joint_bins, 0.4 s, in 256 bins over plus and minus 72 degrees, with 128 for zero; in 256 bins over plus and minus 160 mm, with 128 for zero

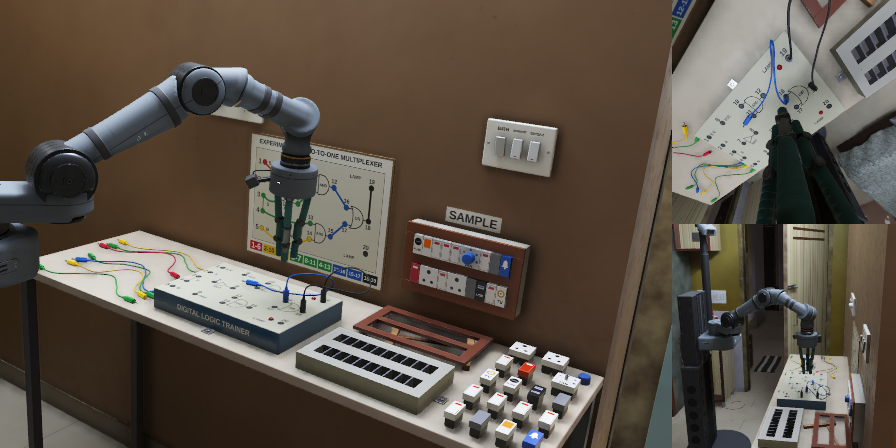R joints 46 -18 52 62 -19 80 -47, 592 -318 165, 2 6 -100, -9 -99 -6, 22. Torso joints 772. Base. Camera -688 -1132 682, 84 46 -28, 49 -87 7

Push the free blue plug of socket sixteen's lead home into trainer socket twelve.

130 134 139 117 150 141 115 44 128 128 128 128
